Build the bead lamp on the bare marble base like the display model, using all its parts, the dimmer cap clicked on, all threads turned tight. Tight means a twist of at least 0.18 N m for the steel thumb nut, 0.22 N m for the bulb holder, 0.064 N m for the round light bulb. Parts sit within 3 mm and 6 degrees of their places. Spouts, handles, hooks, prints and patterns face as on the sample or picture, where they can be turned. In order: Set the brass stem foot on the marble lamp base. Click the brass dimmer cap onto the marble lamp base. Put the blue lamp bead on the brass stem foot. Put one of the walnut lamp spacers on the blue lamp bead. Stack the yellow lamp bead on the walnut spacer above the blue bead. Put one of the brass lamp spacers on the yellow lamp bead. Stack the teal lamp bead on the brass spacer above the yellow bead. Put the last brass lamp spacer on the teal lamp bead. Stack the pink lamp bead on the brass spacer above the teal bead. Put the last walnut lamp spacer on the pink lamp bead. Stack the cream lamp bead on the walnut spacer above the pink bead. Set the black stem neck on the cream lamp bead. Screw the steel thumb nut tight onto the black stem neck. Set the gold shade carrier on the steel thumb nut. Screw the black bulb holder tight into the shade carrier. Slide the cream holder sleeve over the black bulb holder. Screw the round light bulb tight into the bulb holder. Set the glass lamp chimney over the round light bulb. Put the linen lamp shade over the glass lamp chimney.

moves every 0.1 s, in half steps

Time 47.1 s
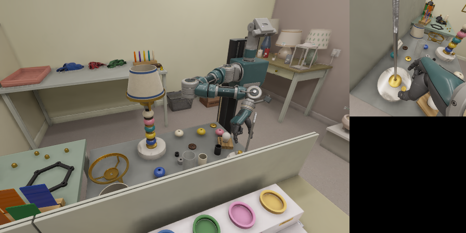C531 R582629412518589459408500461047t515504624i515589625m506544574r491540566l479539560e521589474

R485502501500502500500
R465506497500506500500
R437510495500510500500
R420512495500510500500
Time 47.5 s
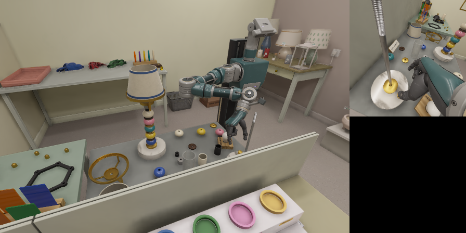C531 R572631411516590458406501466047t515504624i515589625m506544574r491540566l479539560e518589478

R398516497498508501500
R385518496498506501500
R379520499
R377520500
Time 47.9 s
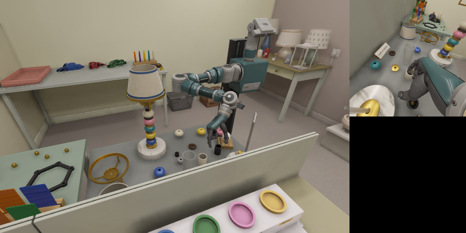C531 R552634410514589457405500469047t515504624i515589625m506544574r491540566l479539560e507589494

R377520498500504500500
R377518495500508500500
R379516490500514500500
R381516485500520500500
